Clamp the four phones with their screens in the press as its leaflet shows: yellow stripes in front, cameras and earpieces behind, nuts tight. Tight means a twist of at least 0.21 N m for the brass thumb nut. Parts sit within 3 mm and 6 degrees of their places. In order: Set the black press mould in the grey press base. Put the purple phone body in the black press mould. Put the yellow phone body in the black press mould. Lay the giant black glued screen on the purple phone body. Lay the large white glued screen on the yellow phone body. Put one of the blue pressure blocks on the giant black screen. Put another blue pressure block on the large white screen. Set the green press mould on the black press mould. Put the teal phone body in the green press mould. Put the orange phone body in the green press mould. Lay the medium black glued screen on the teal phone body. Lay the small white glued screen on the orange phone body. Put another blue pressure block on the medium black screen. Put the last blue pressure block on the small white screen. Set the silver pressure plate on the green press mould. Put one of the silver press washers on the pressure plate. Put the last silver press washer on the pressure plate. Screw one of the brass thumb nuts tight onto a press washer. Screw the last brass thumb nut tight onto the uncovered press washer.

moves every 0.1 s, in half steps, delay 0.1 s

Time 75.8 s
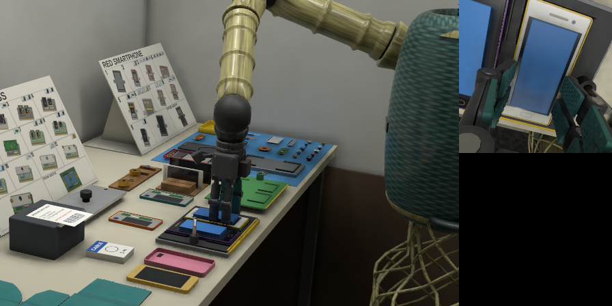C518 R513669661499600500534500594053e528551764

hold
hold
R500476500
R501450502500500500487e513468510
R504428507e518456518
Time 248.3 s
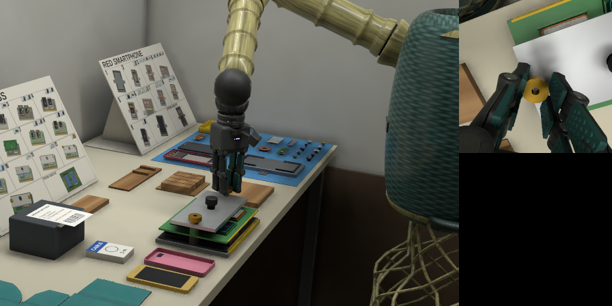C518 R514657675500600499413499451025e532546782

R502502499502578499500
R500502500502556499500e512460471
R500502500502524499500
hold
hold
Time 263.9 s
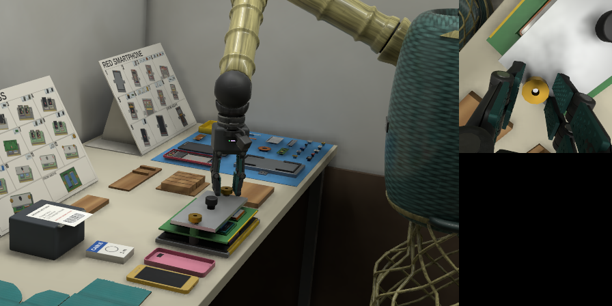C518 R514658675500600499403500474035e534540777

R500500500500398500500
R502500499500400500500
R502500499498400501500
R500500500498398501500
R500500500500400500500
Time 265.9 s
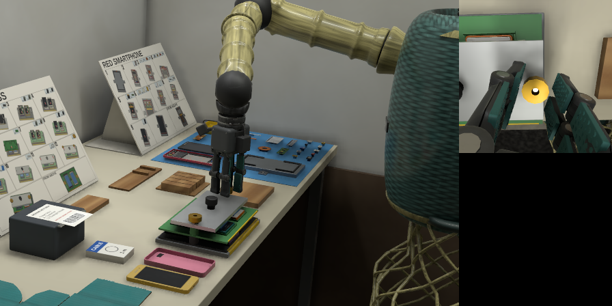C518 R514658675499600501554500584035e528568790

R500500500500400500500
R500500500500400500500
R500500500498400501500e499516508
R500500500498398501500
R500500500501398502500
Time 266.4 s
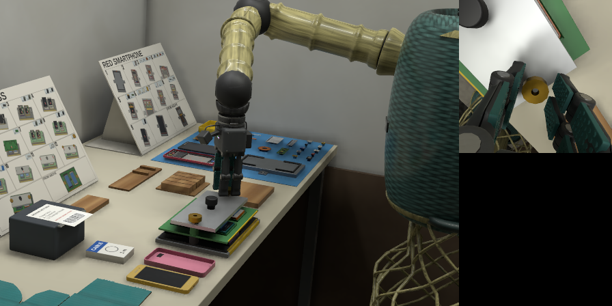C518 R514658675499600500462500592035e527572791

R502500499501402502483e498516504
R502500499500432500500
R500500500
R500498500500496500500
hold
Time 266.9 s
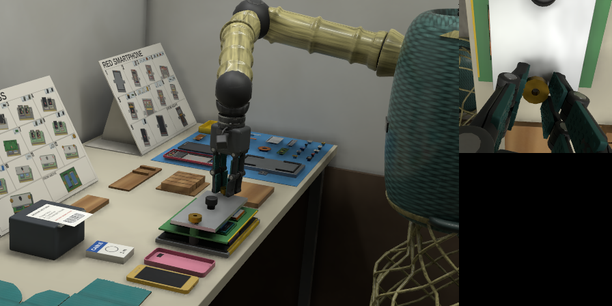C518 R514658675499600500416500554026e527575792

R500498500500500500492
hold
R500498500500502500500
R500498500500532500500
R500498500500572500500
R500500500500592500500
R500500500500598500500e500490494
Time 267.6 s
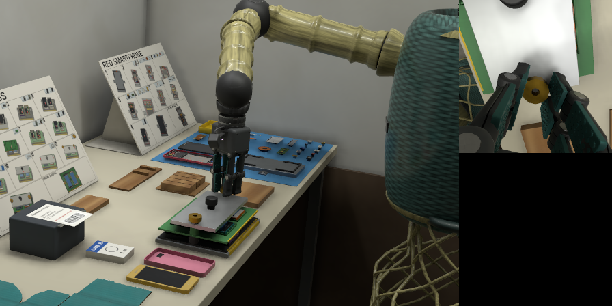C518 R514658675499600500441500581025e527574792

R500500500500600500500
R500500500500598500500
R500500500500598500500
R500500500502600499500e500490497
R500500500500600497500
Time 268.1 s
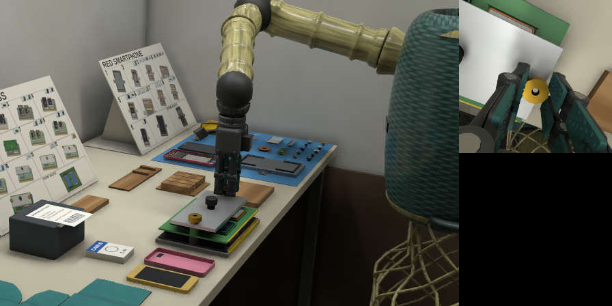C518 R514658675499600501531500595025e527570790

R500500500500600500500
R500500500500598500500
R500500500502598499500
R500500500502600499500e502488496
R500500500502600499500
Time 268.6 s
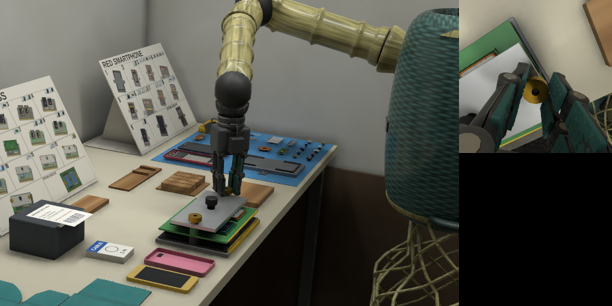C518 R514658675500600501595500530025e528566789

R500500500502600499500
R500500500502600499500
R500500500500598500500e503484497
R500500500500582500500
R500500500500560500500
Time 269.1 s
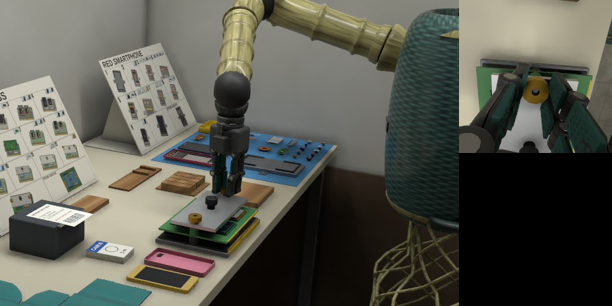C518 R514658675501600501585500447025e529561787

R500500500500552500500
R500500500500550500500
R500500500500548500500
R500500500502548499500
R500500500502550499500
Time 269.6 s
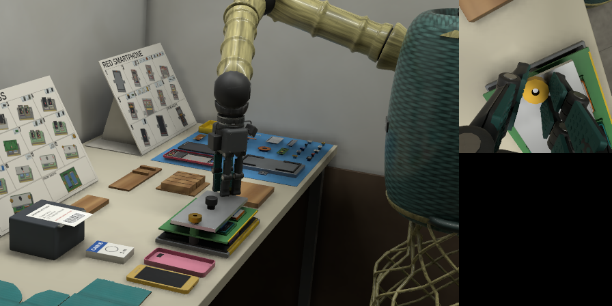C518 R514658675501600500542500409025e529557786

R500500500500550500500
R500500500500550500500e502494499
R500500500500550500500
R500500500500548500500
R500500500500548500500
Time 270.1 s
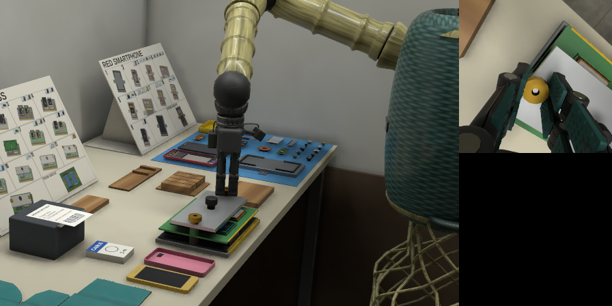C518 R514658675501600500500500400025e530555785

R502500499500550500500
R502500499500548500500
R502500499500536500500
R500500500500524500500
R500500500500518500500
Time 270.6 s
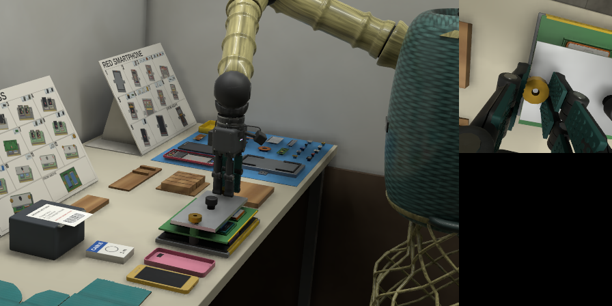C518 R514658675500600499457499410025e531550783

R500500500500518500504
R500500500500518500500
R500500500500518500500
R500500500500518500500
R500500500500498500500
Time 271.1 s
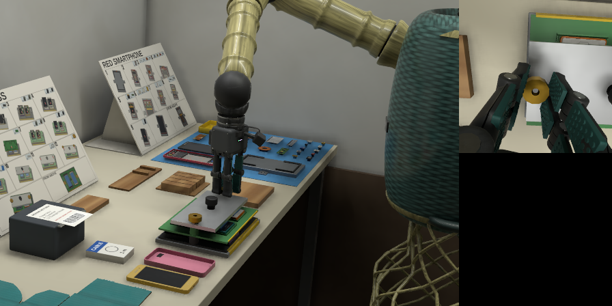C518 R514658675500600499444499417025e531549782

hold
hold
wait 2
R500500500500498500515
hold
hold
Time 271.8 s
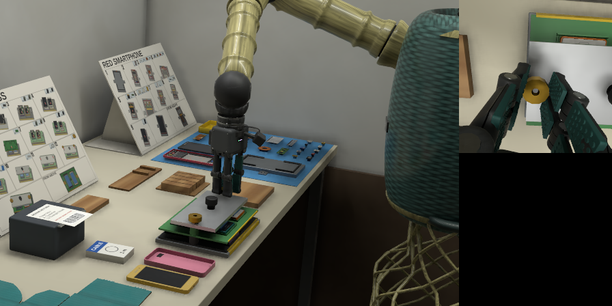C518 R514658675500600499445499416025e531549782

hold
hold
hold
R500500500500500500478
hold
hold
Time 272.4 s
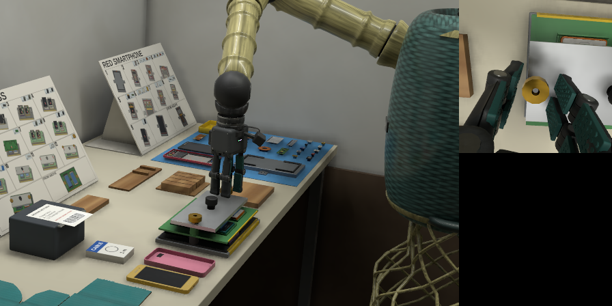C518 R514658675500600499446499416040e531549783

hold
R502500499500502500500
R502500499500506500500
R500500500500510500504
R500500500500512500500
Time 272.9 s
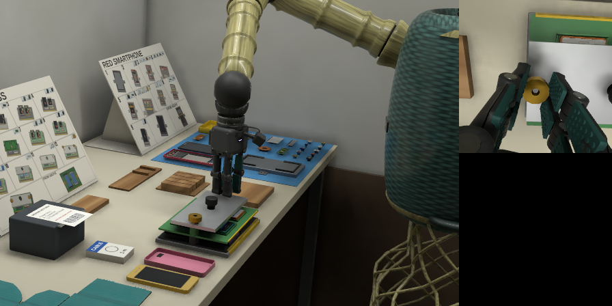C518 R514658675500600499444499417025e531549782

R500500500500510500500
R500500500500506500500
hold
hold
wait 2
R500500500500510500500
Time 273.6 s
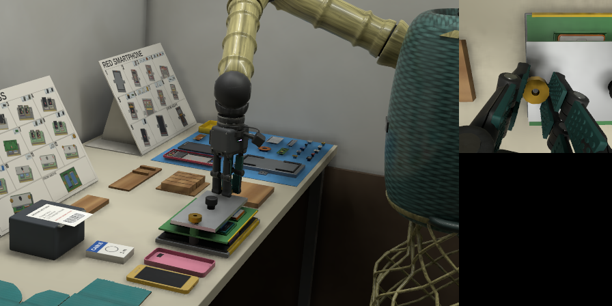C518 R514658675500600499440499420025e532548782

R500500500500516500500
R500500500500512500500
hold
hold
R500500500500502500517
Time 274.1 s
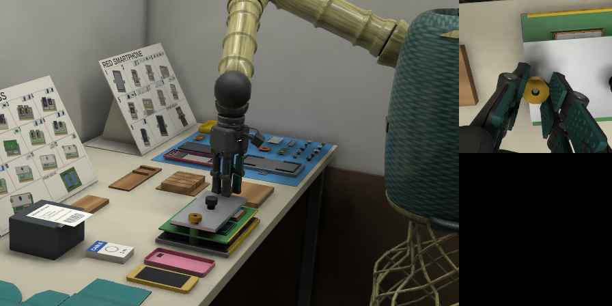C518 R514658675500600499435499424025e532547782

hold
hold
hold
R500488500500500500518
R498468501
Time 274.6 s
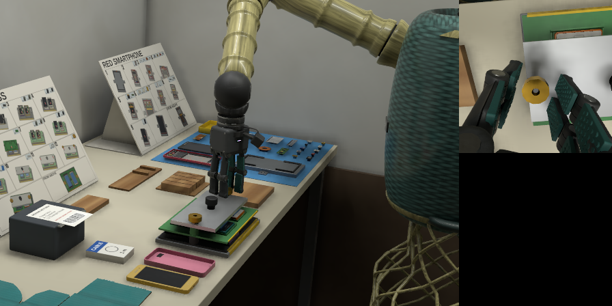C518 R514658675500600499434499425045e532547782

R492448512
R484434530
R475428542
R469430550
R472442545
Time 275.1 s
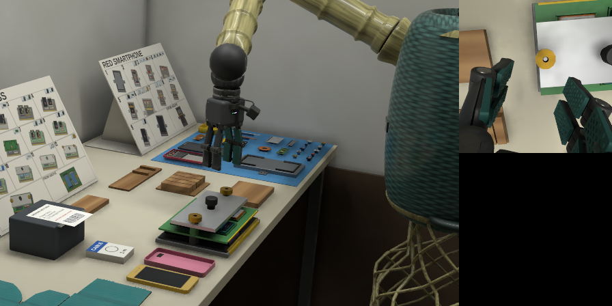C518 R510642683500600499434499425060e537540790

R479458531e515492532
R489476518
R494490508
hold
hold
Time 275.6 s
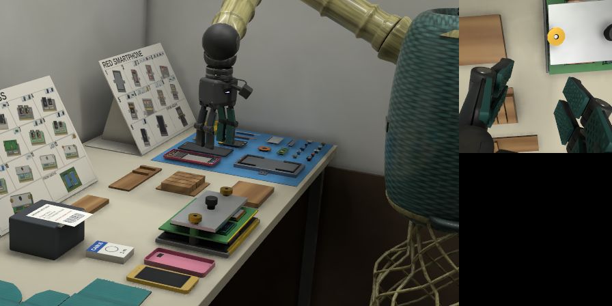C518 R506634689500600499434499425060e541538798

hold
hold
hold
hold
hold
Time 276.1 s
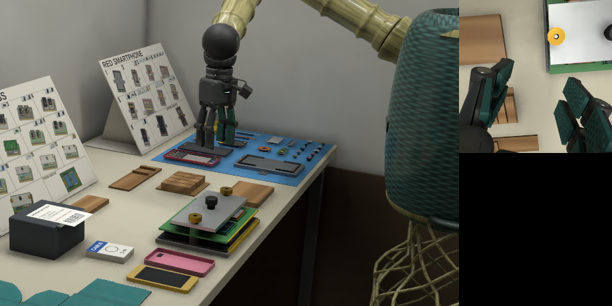C518 R506634689500600499434499425060e541538798

hold
hold
hold
hold
hold
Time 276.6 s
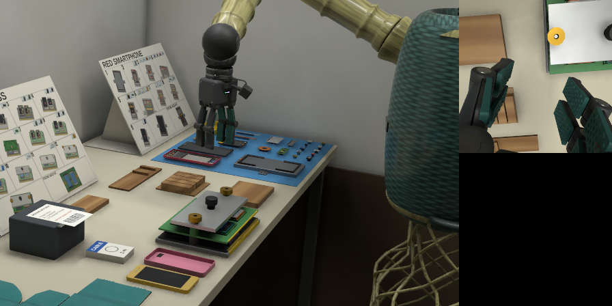C518 R506634689500600499434499425060e541538798

done
